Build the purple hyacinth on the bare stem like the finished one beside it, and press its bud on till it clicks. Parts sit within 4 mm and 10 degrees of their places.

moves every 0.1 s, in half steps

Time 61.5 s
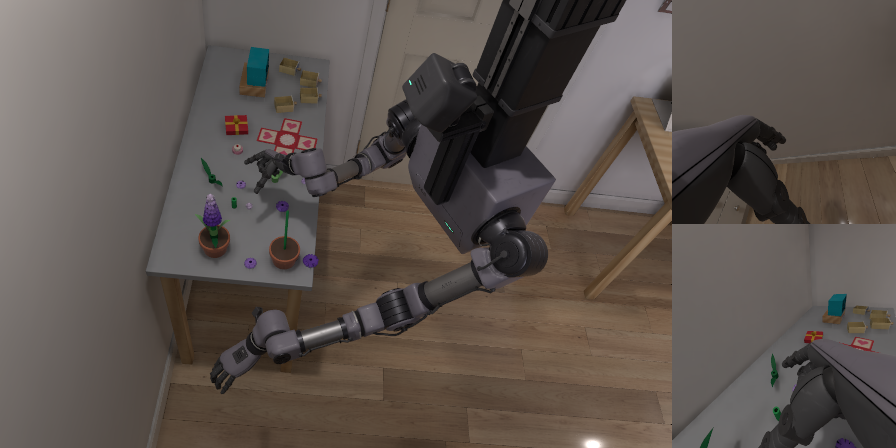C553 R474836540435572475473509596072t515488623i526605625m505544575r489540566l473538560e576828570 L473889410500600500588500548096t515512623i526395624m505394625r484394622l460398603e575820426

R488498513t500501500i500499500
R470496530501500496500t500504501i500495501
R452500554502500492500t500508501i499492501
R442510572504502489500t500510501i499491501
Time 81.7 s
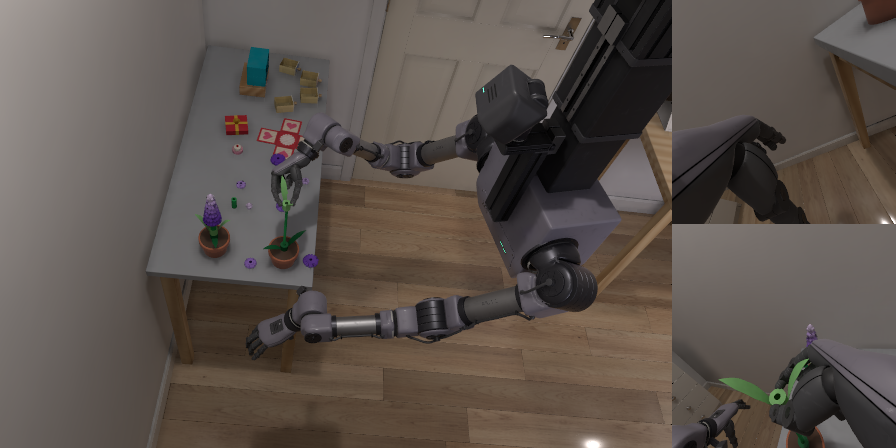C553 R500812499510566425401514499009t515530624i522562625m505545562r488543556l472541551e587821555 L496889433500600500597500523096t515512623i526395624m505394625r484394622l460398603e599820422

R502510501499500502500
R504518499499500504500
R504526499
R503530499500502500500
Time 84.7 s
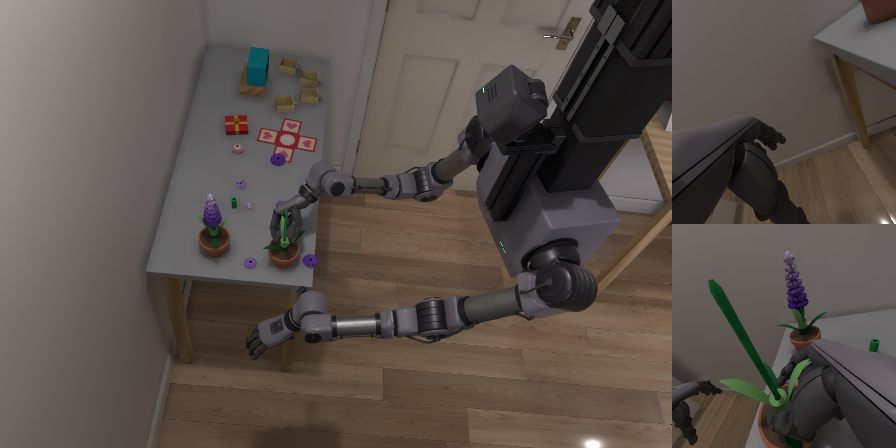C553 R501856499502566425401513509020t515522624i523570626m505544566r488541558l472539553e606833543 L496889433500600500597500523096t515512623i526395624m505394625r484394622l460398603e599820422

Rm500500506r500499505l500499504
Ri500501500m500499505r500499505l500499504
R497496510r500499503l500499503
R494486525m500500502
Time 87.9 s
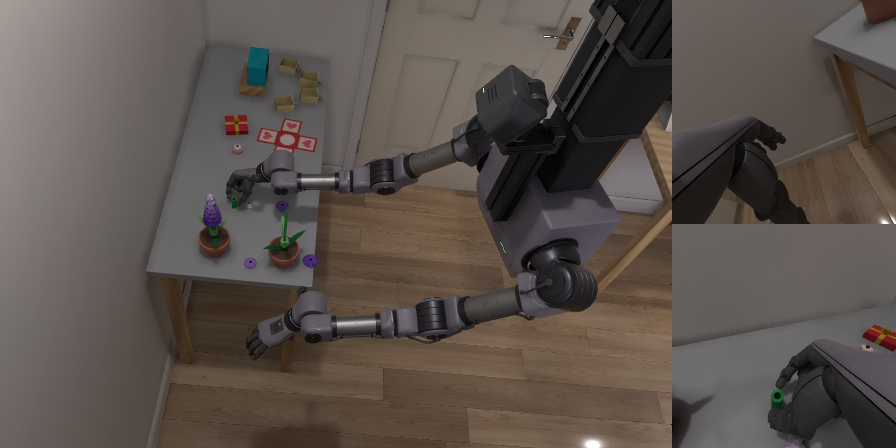C553 R458873546470586460429507570014t515525624i522565626m505544574r489540566l473538559e571817534 L496889432500600500597500523096t515512623i526395624m505394625r484394622l460398603e599820422

Rt500504500i500495500
Rt500504500i500495500
Rt500504500i500495500
Rt500504500i500494500
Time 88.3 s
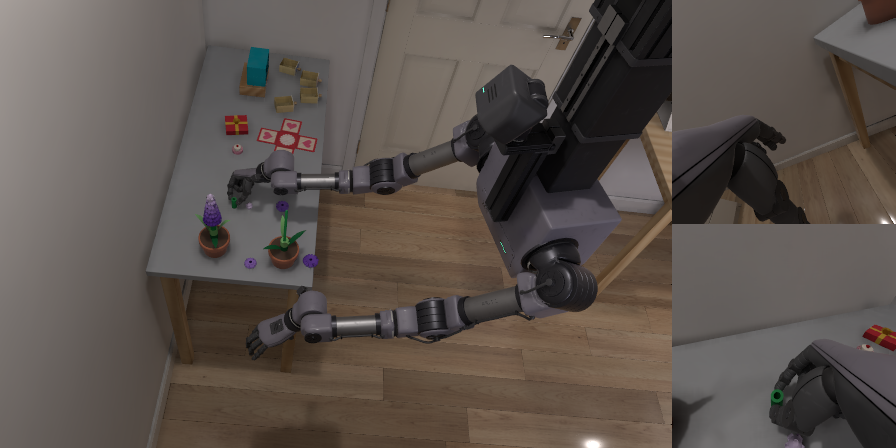C553 R459874546470586460429507570007t515530624i522559626m505544574r489540566l473538559e571817534 L496889433500600500597500523096t515512623i526395624m505394625r484394622l460398603e599820422

Rt500504500i500494500
Rt500502499i500496498
Rt501507498i500493497m500500498r500500498l500500498
R501492498t501509497i499492496m500500497r500500497
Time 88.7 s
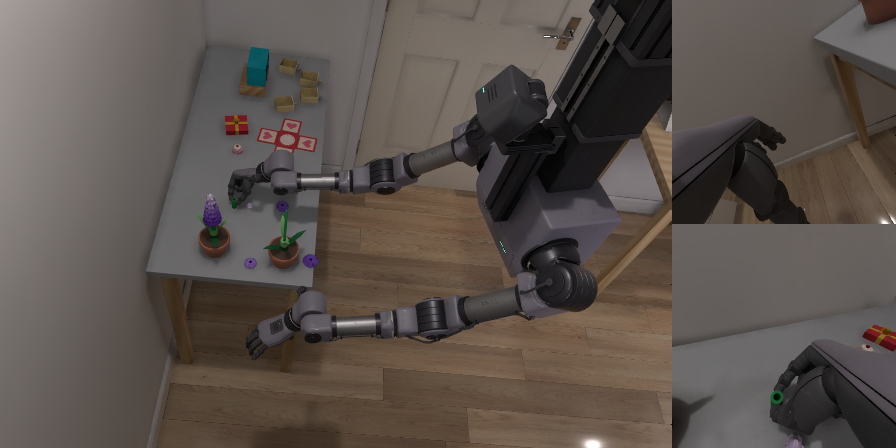C553 R459874546470586460429507570005t515531624i521557626m505544574r489540565l473538559e571817534 L496889433500600500597500523096t515512623i526395624m505394625r484394622l460398603e599820422

R502476501t501510498m500500497r500500497l500500497
R503464497500494500500t502509498m500500497r500500497
R508462488500484500500i499492497m500500497r500500497l500500498
R513460477501474498500m500500497r500500497l500500498
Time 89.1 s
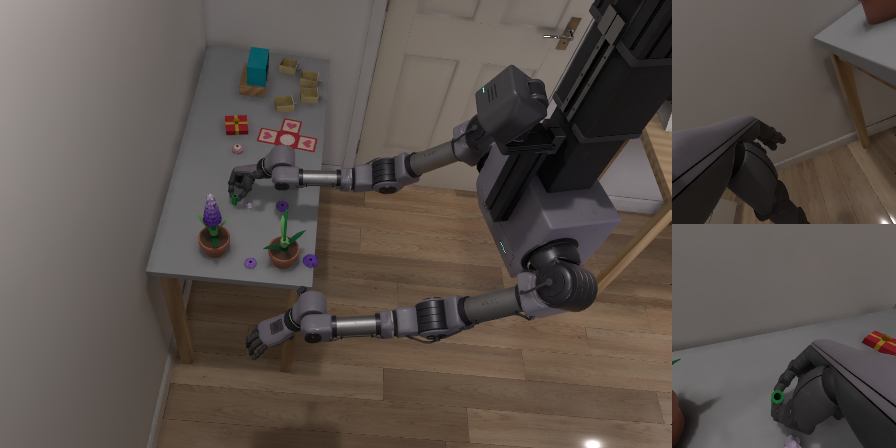C553 R459868545472586459426507566004t514532624i521557625m505544570r489540561l473538556e573818536 L496889433500600500597500523096t515512623i526395624m505394625r484394622l460398603e599820422

R520454469499466497500
R524444463498460499500m500500497r500501497l500501498
R526440462498460499500
R531432459499458497500m500500497r500501498l500501498
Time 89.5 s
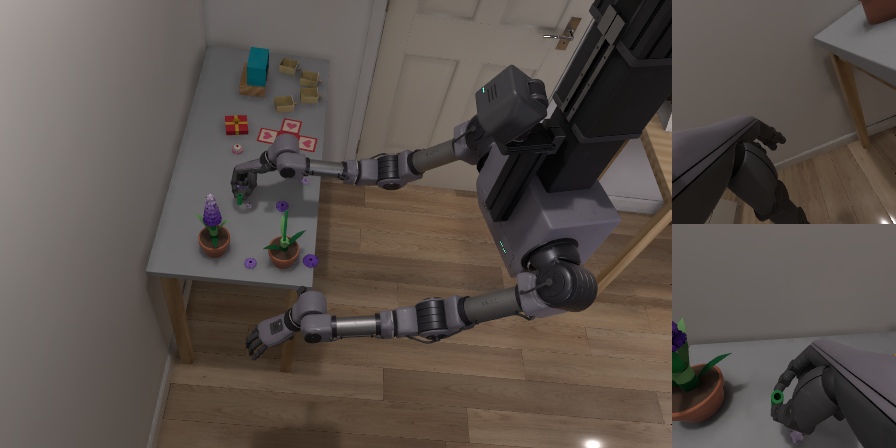C553 R465857538483587453411508546004t514532624i521557625m505544566r488541558l473539553e576819542 L496889433500600500597500523096t515512623i526395624m505394625r484394622l460398603e599820422

R532430458499460497500
R534426456499458497500m500501498r500501499l500501498
R537426455499458497500
R539424454500458500500
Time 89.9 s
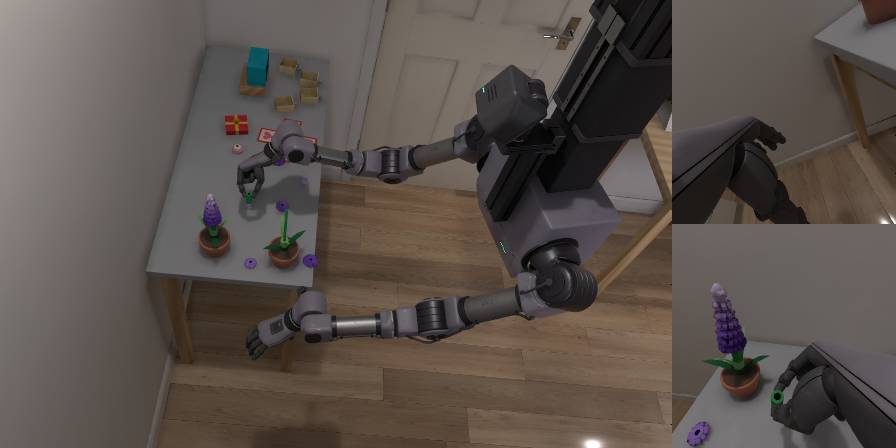C553 R472843529499587450402509519004t514532624i521557625m505545564r488542556l472540551e577818546 L496889433500600500597500523096t515512623i526395624m505394625r484394622l460398603e599820422

R539422454500458500500
R540422452499458497500
R541424450499460497500
R543426448499460497500
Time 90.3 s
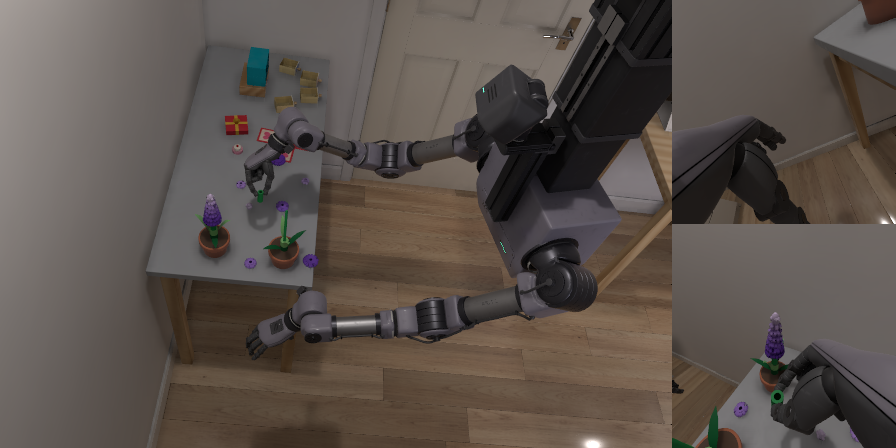C553 R481827519513587452401509491004t514532624i521557625m505545563r488542556l472540551e575815549 L496889433500600500597500523096t515512623i526395624m505394625r484394622l460398603e599820422

R543428448499458497500
R544434447499458497500
R544436445501458498500
R542446446501462498500
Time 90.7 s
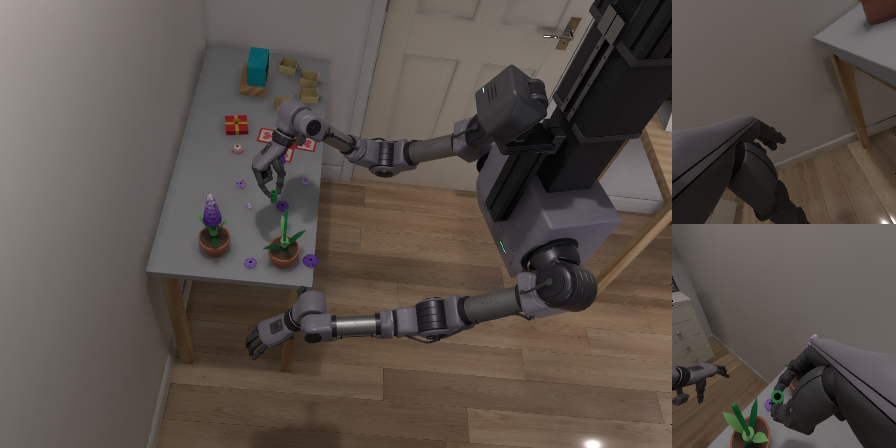C553 R491814508527587458408510463004t514532624i521557625m505545563r488542556l472540551e570812546 L496889433500600500597500523096t515512623i526395624m505394625r484394622l460398603e599820422

R539458447499464497500
R533472456499470497500
R523486465501478498500
R512496481501488498500
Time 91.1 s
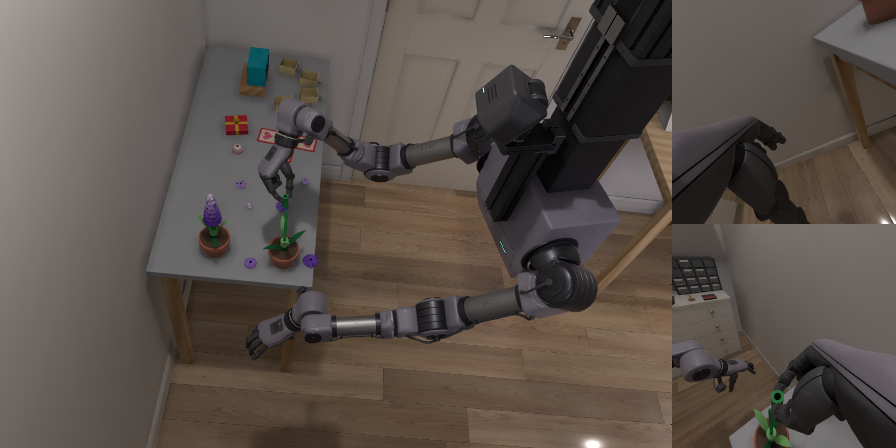C553 R498807500535587465418511444004t514532624i521557625m505545563r488542556l472540551e566811540 L496889433500600500597500523096t515512623i526395624m505394625r484394622l460398603e599820422

R505500491
hold
R500500500t503509498m500500499r500501499
hold
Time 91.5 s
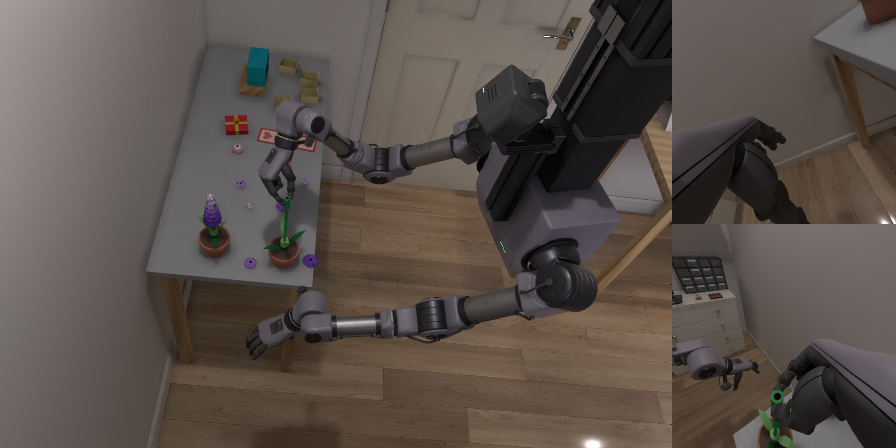C553 R499807498537587466419512442004t514532624i521557625m505545563r488543556l472540551e566811539 L496889433500600500597500523096t515512623i526395624m505394625r484394622l460398603e599820422

R501504498
R503512499502500501500
R503518497
R503522499503500499500
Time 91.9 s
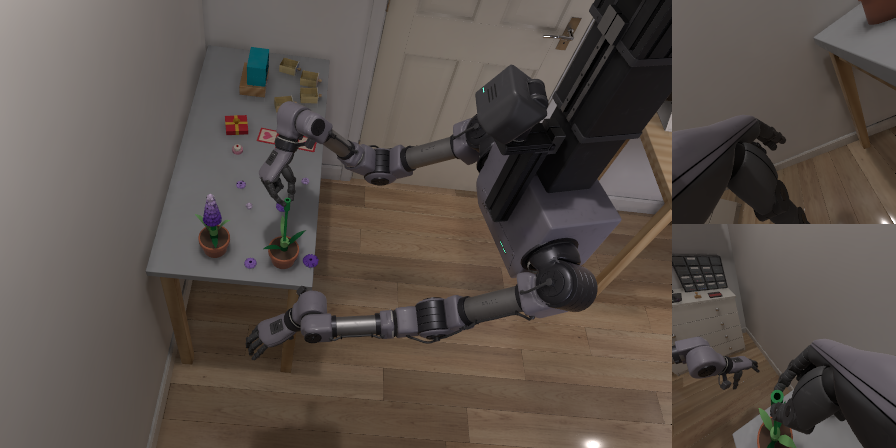C553 R499809498536587467419512442004t515532624i521557625m505545563r488543555l472540551e566812538 L496889433500600500597500523096t515512623i526395624m505394625r484394622l460398603e599820422

R500530500
R500538500
R500550500
R500562500
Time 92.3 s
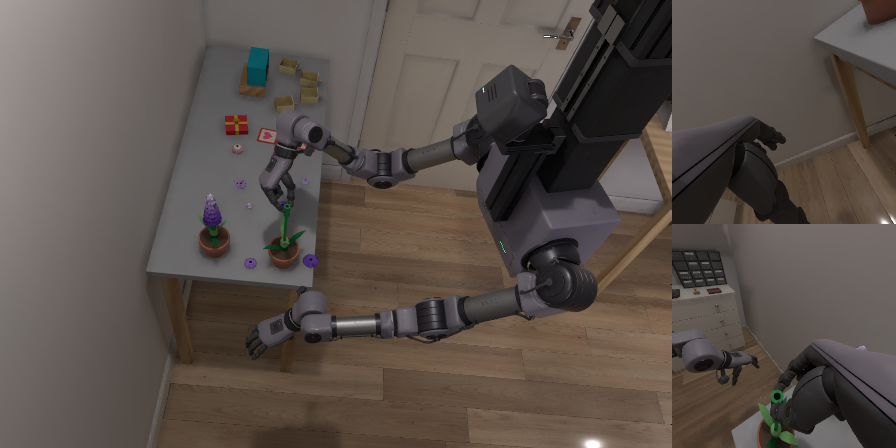C553 R499817498537587467419513443004t515532624i521557625m505545563r488543555l472540551e569815537 L496889433500600500597500523096t515512623i526395624m505394625r484394622l460398603e599820422

R500572500
R500572500
R500574500
R501574498
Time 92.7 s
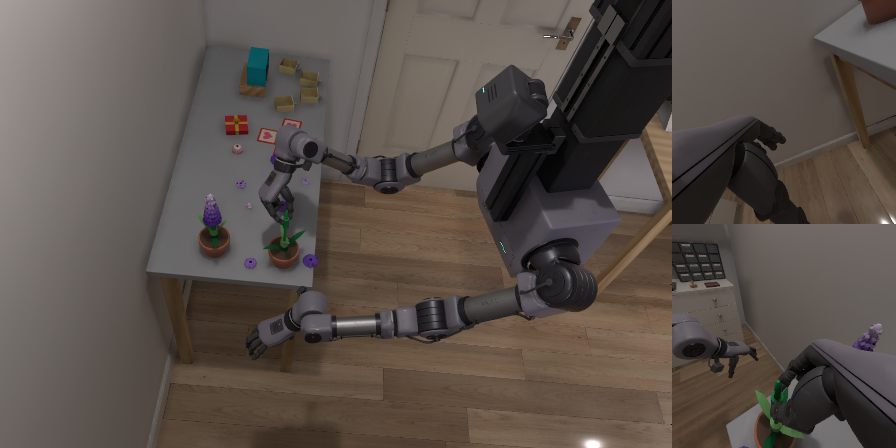C553 R499830498537587467419513443004t515532624i521557625m505545563r488543555l472540551e574820536 L496889433500600500597500523096t515512623i526395624m505394625r484394622l460398603e599820422

R500570500
R500560500
R500548500
R500534500
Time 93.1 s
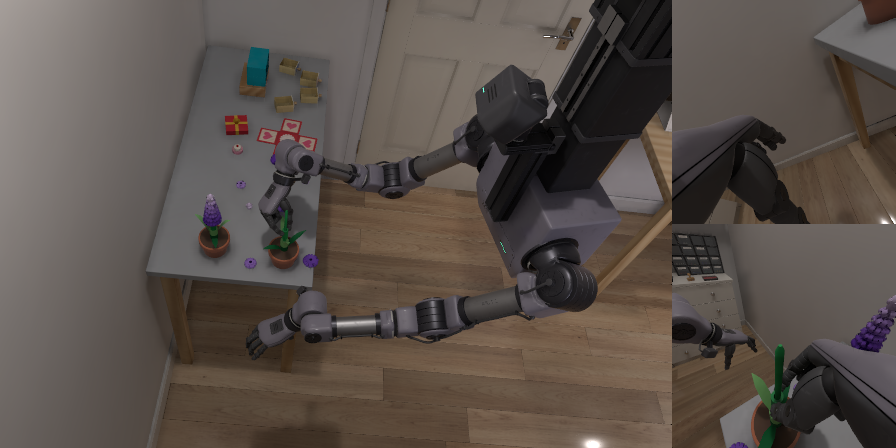C553 R499845498537587467419513442004t515532624i521557625m505545563r488543555l472540551e578822535 L496889433500600500597500523096t515512623i526395624m505394625r484394622l460398603e599820422

R500520500
hold
hold
hold
Rt501504499i499496499
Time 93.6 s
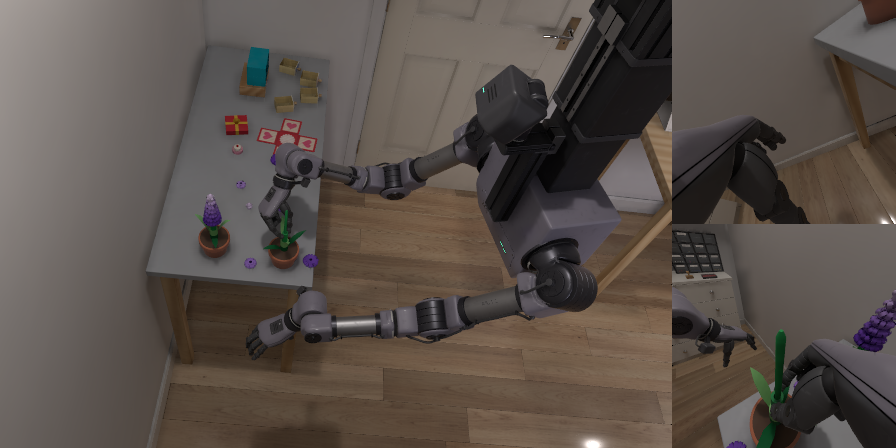C553 R499847498537587467419513443004t515532624i521557625m505545563r488543555l472540551e579823534 L496889433500600500597500523096t515512623i526395624m505394625r484394622l460398603e599820422

R500498500t500501500i500499500
Rt500499500i500501500
hold
Rt500499500i500501500
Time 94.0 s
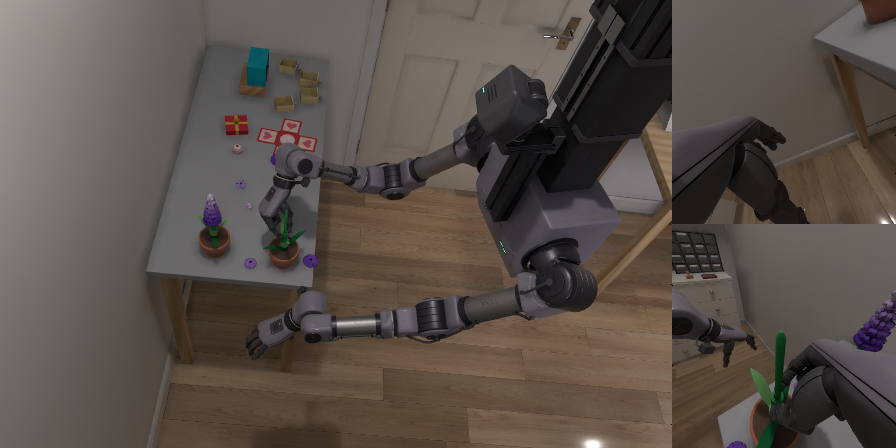C553 R499847498537587467419513443007t515530625i521559626m505545563r488543555l472540551e579823534 L496889433500600500597500523096t515512623i526395624m505394625r484394622l460398603e599820422

R500498500t500499500
R499498502t500495500i500505500m500500501r500500501
R499496504t501492500i501509500m500499505r500498505l500499504
R495486509t500490500i501512500m500498507r500499505l501498505
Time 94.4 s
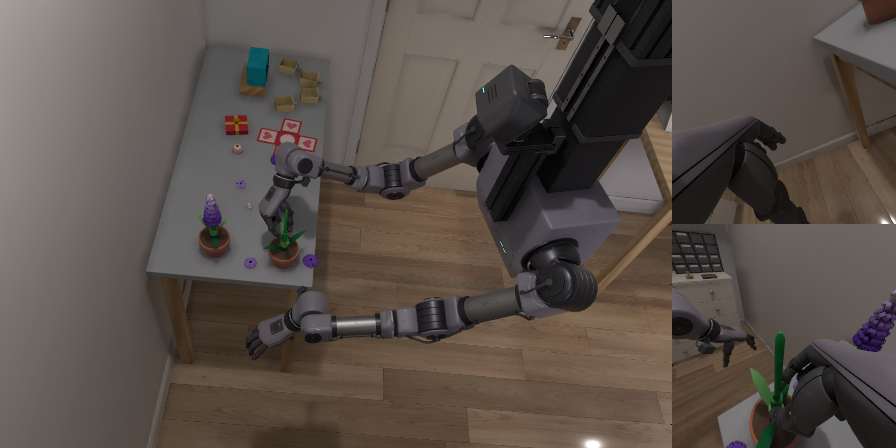C553 R499846498537587467419513443014t515526625i522564626m505544564r488542557l472539552e578823535 L496889432500600500597500523096t515512623i526395624m505394625r484394622l460398603e599820422

R492472519t500490500i501512500m500499507r500499505l501498506
R487458527t500489500i501511500m500500506r500499505l500499505
R485452535t500489500i501511500r500499505
R486462546500506500500t500489500i501511500m500500503r500499504
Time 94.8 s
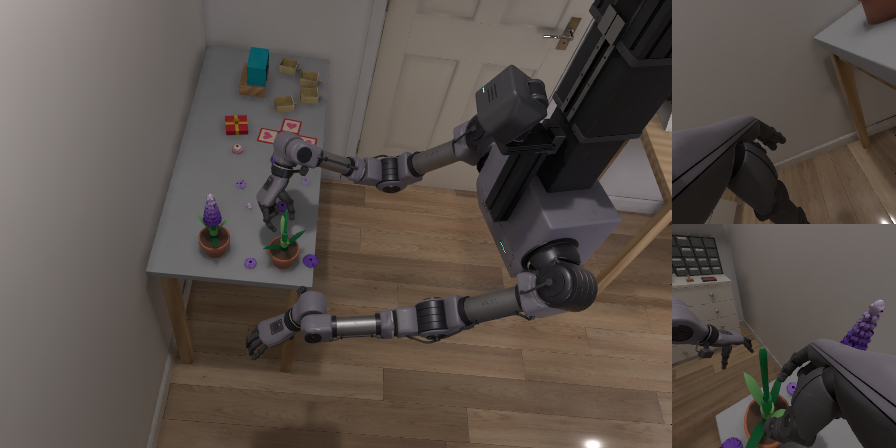C553 R497839503537587467419513443034t515512625i523579626m505543573r489541564l473537559e575819539 L496889433500600500597500523096t515512623i526395624m505394625r484394622l460398603e599820422

R490476560498512499500t500489500i501511500
R494494574496522499500t500491500i501509500
R496504587496532501500t500495500
R496516593494538500500
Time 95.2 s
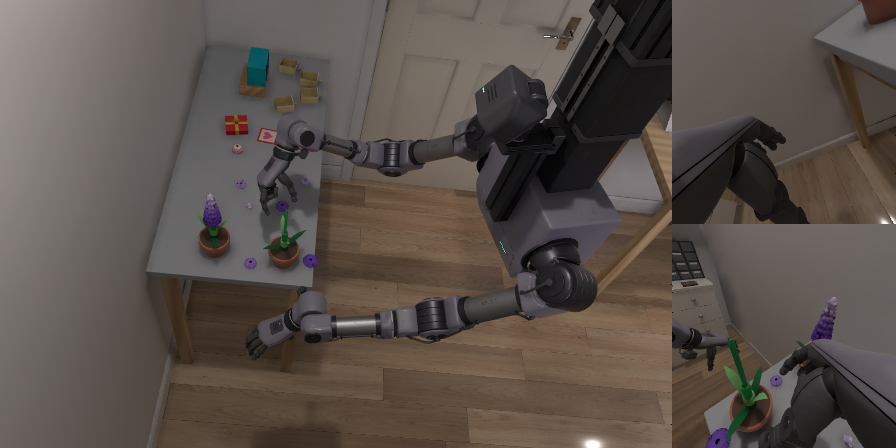C553 R495836517532586461412512455051t515501625i524591626m505543574r489540566l473538559e579816554 L496889433500600500597500523096t515512623i526395624m505394625r484394622l460398603e599820422

R498522596494538500500
R497528597494538500500
R498530596496538501500
R499536598495538503500
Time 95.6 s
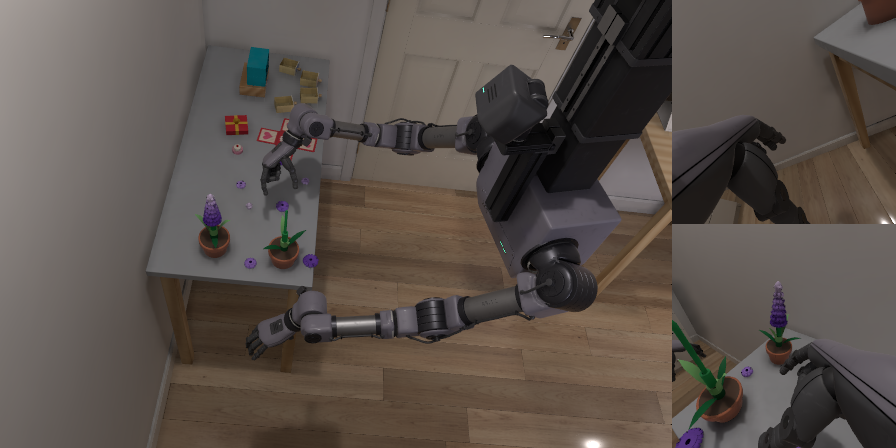C553 R494841537520584450403511480052t515501625i525591626m505543574r489540566l473538559e589811571 L496889433500600500597500523096t515512623i526395624m505394625r484394622l460398603e599820422

R501536597493538502500
R502540601493540502500
R500540601495538503500
R501542599495538503500
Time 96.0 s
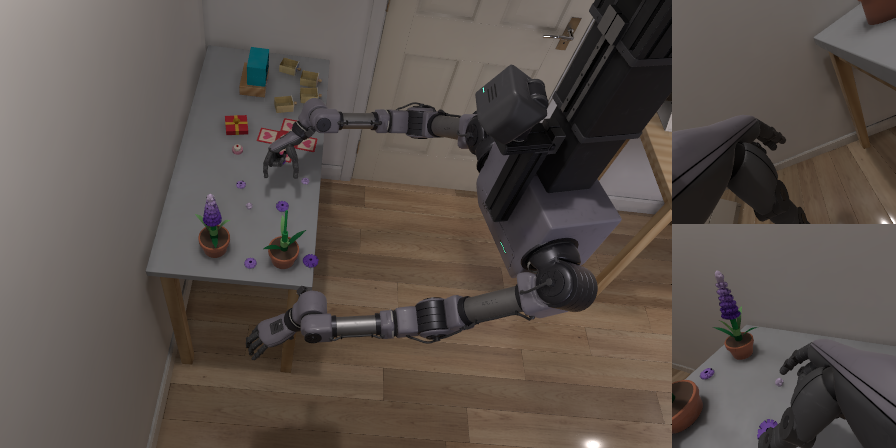C553 R494849557504582443401509506052t515501625i525591626m505543574r489540566l473538559e598805582 L496889433500600500597500523096t515512623i526395624m505394625r484394622l460398603e599820422

R501542599495538503500
R502544601496538505500
R500542601496536505500
R500544602496536505500
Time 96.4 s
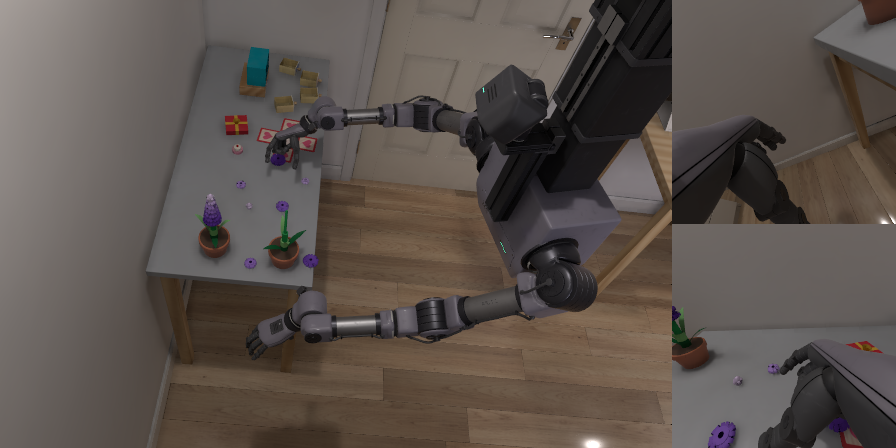C553 R493858577486580441405507532052t515501625i525591626m505543574r489540566l473538559e603801587 L496889433500600500597500523096t515512623i526395624m505394625r484394622l460398603e599820422

R500542602496538505500
R500542596496536505500
R500542588496534505500
R498534562497526503500
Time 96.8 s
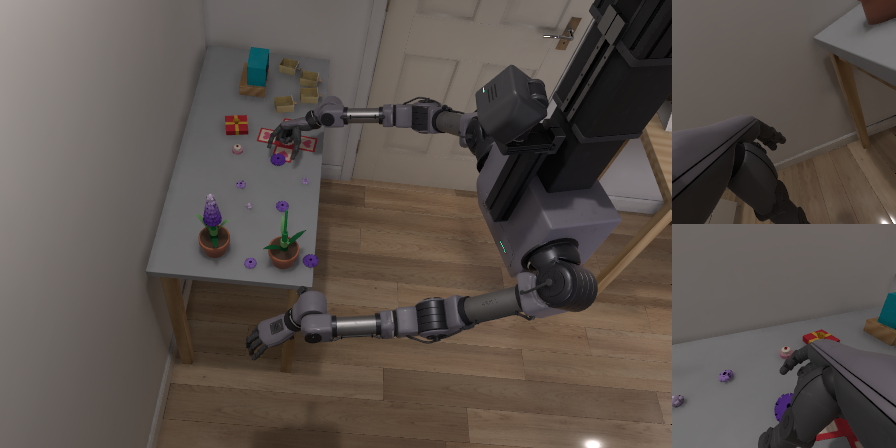C553 R492866598469577444416505554052t515501625i525591626m505543574r489540566l473538559e602803585 L497889433500600500597500523096t515512623i526395624m505394625r484394622l460398603e599820422

R497528537499518502500
R496516513
R499508504500504500500
hold
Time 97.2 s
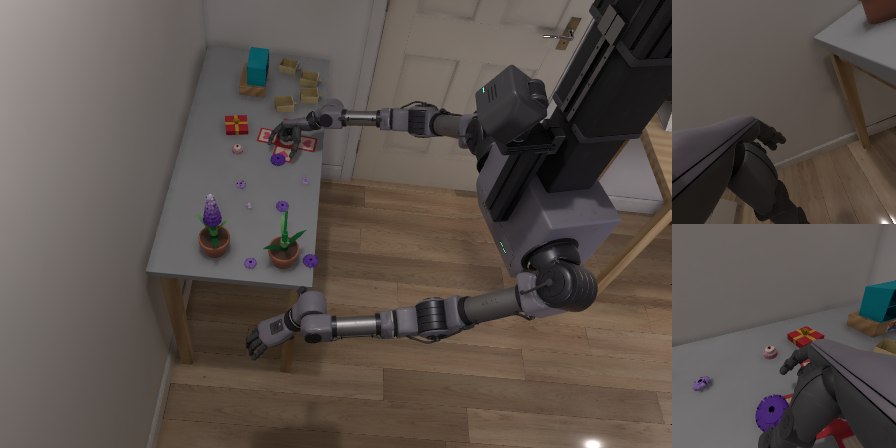C553 R492870603464576447420505560052t515501625i525591626m505543574r489540566l473538559e600805583 L496889432500600500597500523096t515512623i526395624m505394625r484394622l460398603e599820422

R500500500
R499502497i500499500
R496518492t501503500i500496500
R493536487
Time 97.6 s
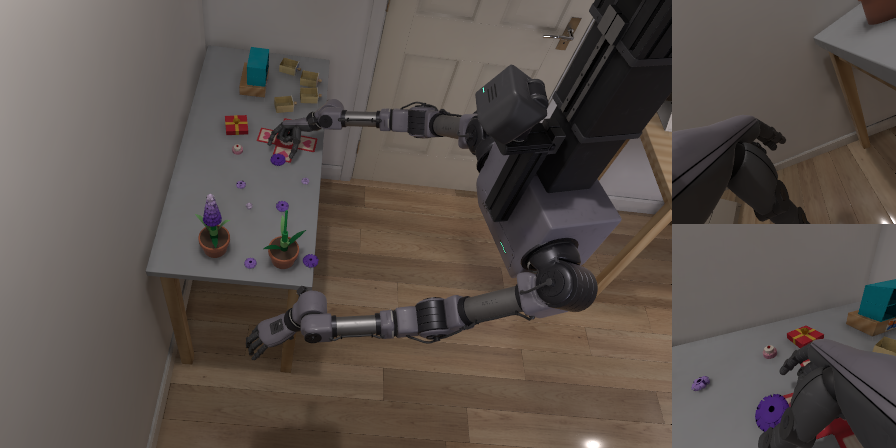C553 R492871602464576447421505561051t515501625i524590626m505543574r489540566l473538559e599806582 L496889433500600500597500523096t515512623i526395624m505394625r484394622l460398603e599820422

R492546485t500503500i499496500
R492542485t500503500i500496500
R494526492502500501500t500503500i500496500
Rt500503500i500496500
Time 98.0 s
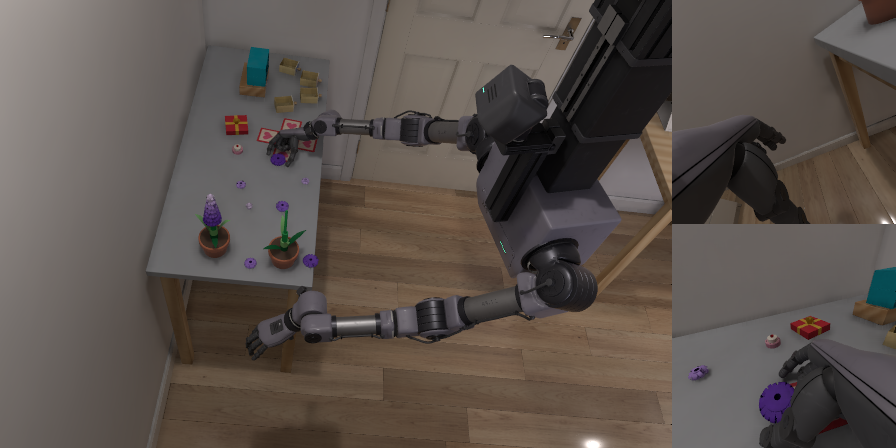C553 R490879600464576447421505561044t515505625i524585626m505543574r489540566l473538559e594809576 L496889432500600500597500523096t515512623i526395624m505394625r484394622l460398603e599820422

Rt500503500i500496500
R500500500i500496500
Rt500502500i500495500
Rt500502500i500495500
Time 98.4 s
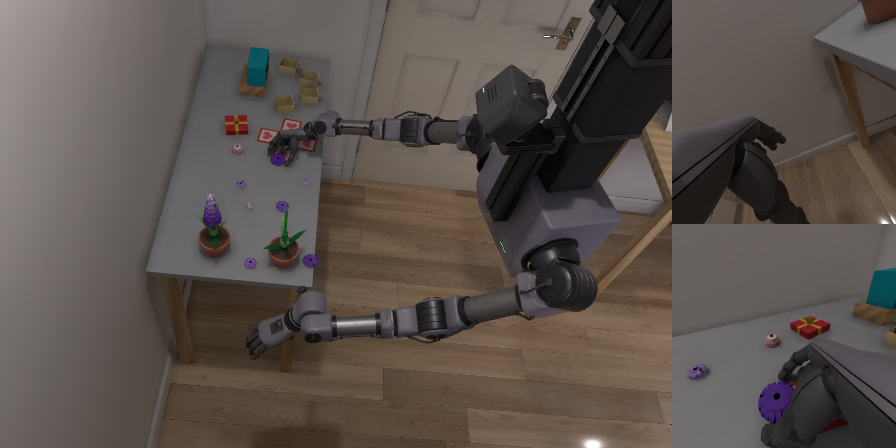C553 R490879600464577447421504561039t515508625i523580626m505543574r489540566l473538559e594809576 L496889433500600500597500523096t515512623i526395624m505394625r484394622l460398603e599820422

Rt500502500i500495500
Rt500503500i500494500
Rt500499500i500498500
Rt500504500i500495499m500500499r500500499
R500494500t500509499i499492498m500500497r500500497l500500498
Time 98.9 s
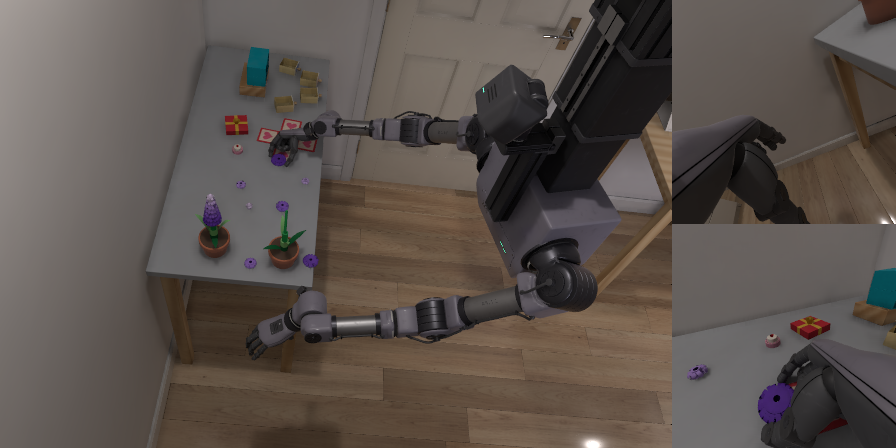C553 R490879600464577447421504561036t515508625i523575626m505543574r489540566l473538559e594809576 L496889433500600500597500523096t515512623i526395624m505394625r484394622l460398603e599820422

R502480501t500512499i499490498
R502468494500498500500t501511499m500500497r500500497l500500497
R501458477500492500500t502513499i499488498m500500497r500500497
R498450453498484499500m500500497l500500498
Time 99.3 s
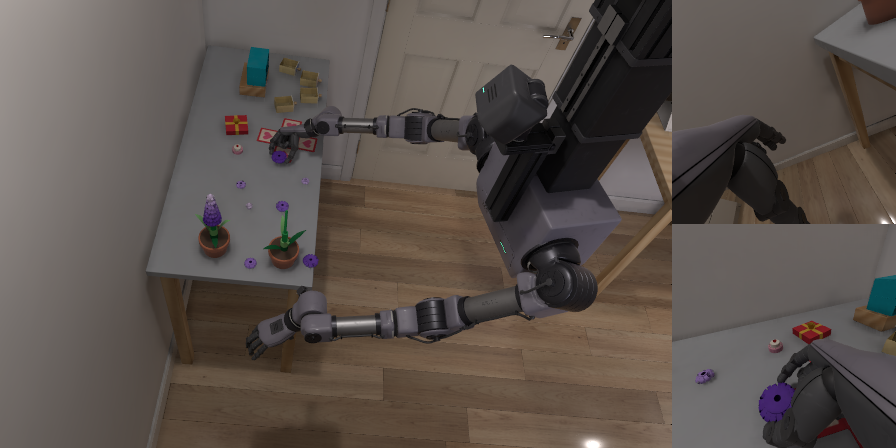C553 R490875599464577447420504560034t514510624i523574625m505543571r489540562l473538556e598808579 L496889433500600500597500523096t515512623i526395624m505394625r484394622l460398603e599820422

R497442434498472499500m500500497r500500497l500500498
R499434422500466500500
R501430416500464500500m500500497r500501497l500501498
R503430417498464499500
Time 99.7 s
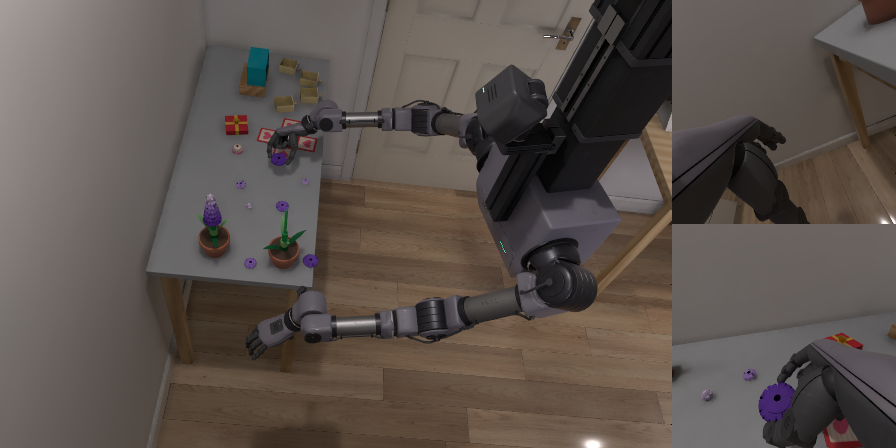C553 R490861583477577440409505542033t514511624i523574626m505543567r488541559l473538554e602804585 L496889433500600500597500523096t515512623i526395624m505394625r484394622l460398603e599820422

R503428415498464499500m500500497r500501498l500501498
R505430418498466499500
R506428414500466500500
R507430416500466500500m500501499r500501499l500501499
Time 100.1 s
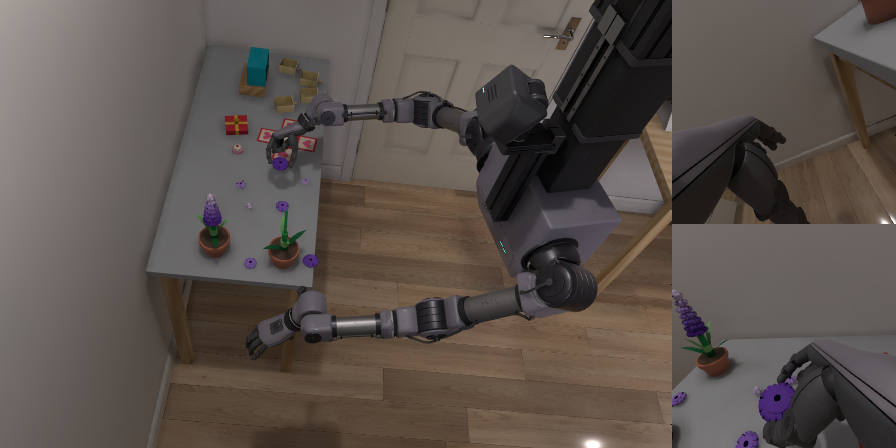C553 R492846565492577437402505518033t515511624i523574626m505543564r488542557l473539552e602798589 L496889433500600500597500523096t515512623i526395624m505394625r484394622l460398603e599820422

R507432416498468499500
R507432416498468499500
R508432414498468499500
R508434413498468499500
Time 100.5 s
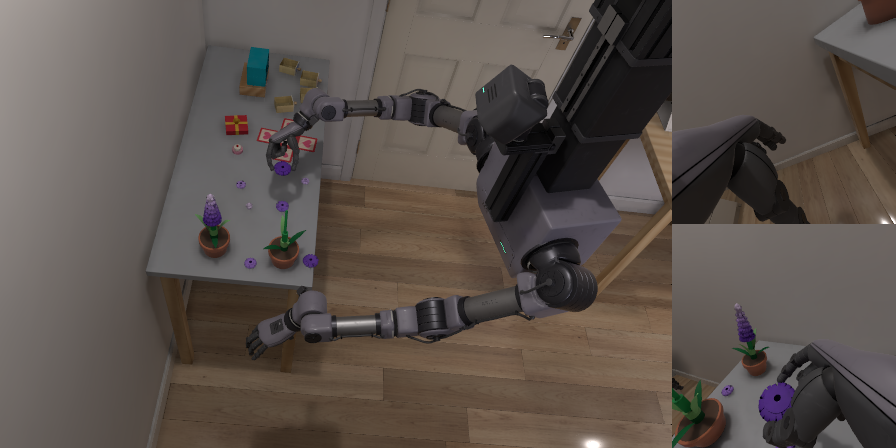C553 R494832548507577436400505496034t515511624i523574626m505544563r488543556l472540551e597797588 L496889433500600500597500523096t515512623i526395624m505394625r484394622l460398603e599820422

R507436410498468499500
R508438408500468500500
R508442406501468498500
R509446402501468498500
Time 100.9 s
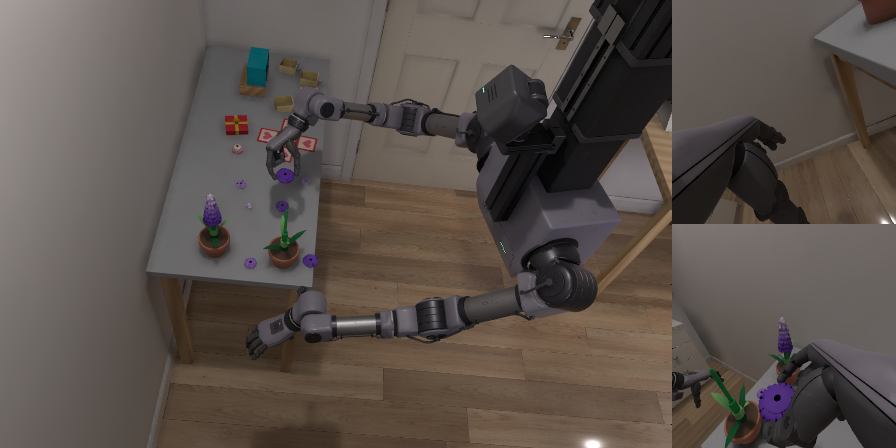C553 R497820529521577440404506474034t515511624i523574626m505544563r488543556l472540551e588803579 L496889433500600500597500523096t515512623i526395624m505394625r484394622l460398603e599820422

R508454400500468500500
R507464397500468500500
R505478395501466498500
R503492409501470498500
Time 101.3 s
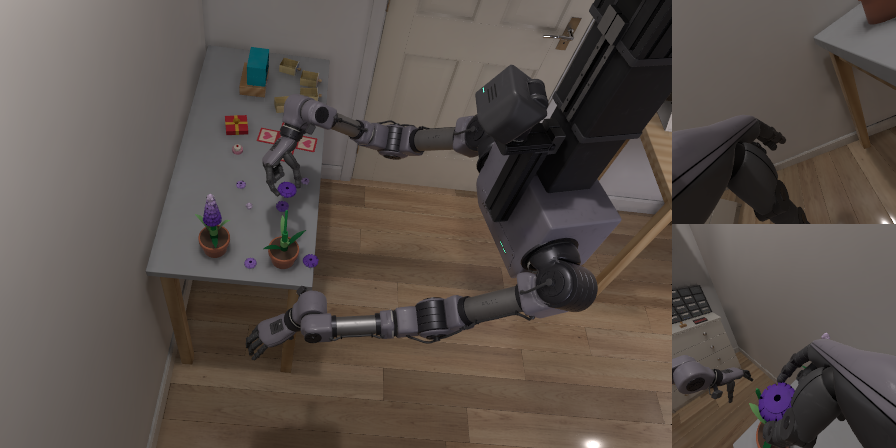C553 R499812509535577446412507453034t515511624i523574626m505544563r488543556l472540551e576810559 L496889432500600500597500523096t515512623i526395624m505394625r484394622l460398603e599820422

R502504427500478500500
R500512458500488500500
R502510482
R499502496500498500500
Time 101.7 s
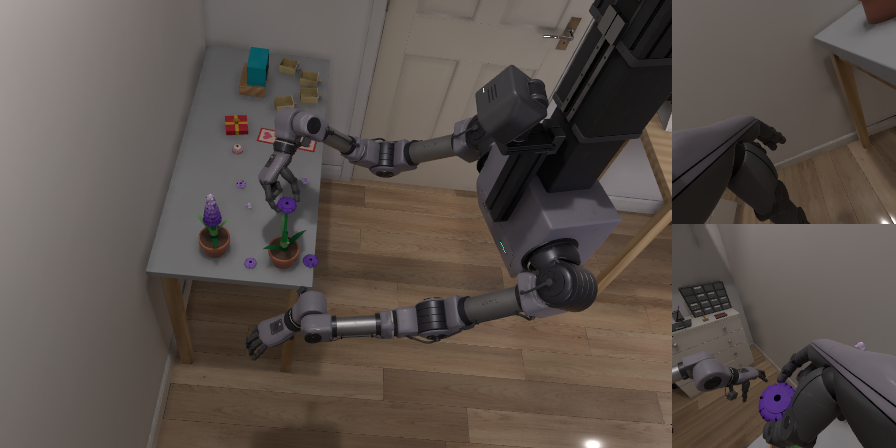C553 R499813498541577450418507443034t515511624i523574626m505544563r488543556l472540551e571813547 L496889432500600500597500523096t515512623i526395624m505394625r484394622l460398603e599820422

hold
R500500500t503512499i499487497m500501500
R500504500
R501512498
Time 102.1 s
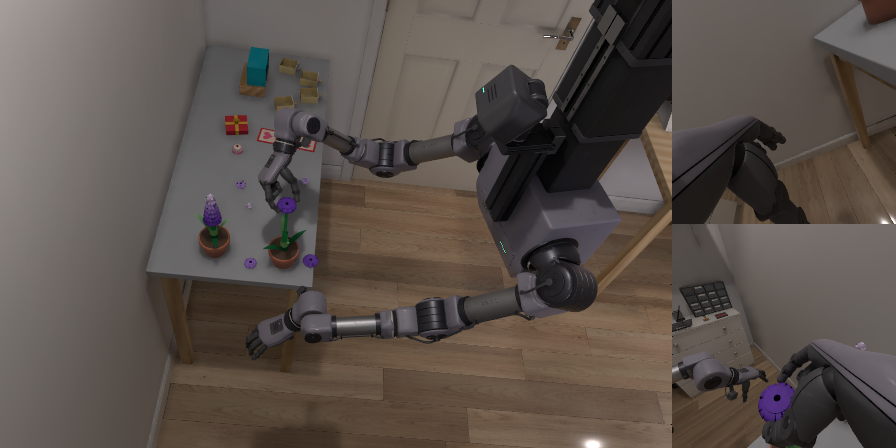C553 R499814498541577451418507443034t515510624i523574625m505545563r488543556l472540551e571813547 L496889433500600500597500523096t515512623i526395624m505394625r484394622l460398603e599820422

R501518496
R501520496
R501524498
R500532500
